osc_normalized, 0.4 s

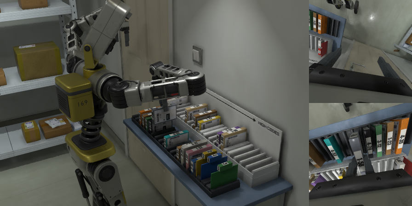R 338 -105 169, 14 -1 -99, 12 99 0, 21. L 380 360 396, 0 0 -100, 0 100 0, 110. Base. Camera -590 -1447 941, 50 76 -41, 83 -56 -3

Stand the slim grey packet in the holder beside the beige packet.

[-0.001, 0.000, 0.047, 0.000, 0.000, 0.000, 1.00, 0.000, 0.000, 0.000, 0.000, 0.000, 0.000, -1.00, 0.000, 0.000, 0.000]
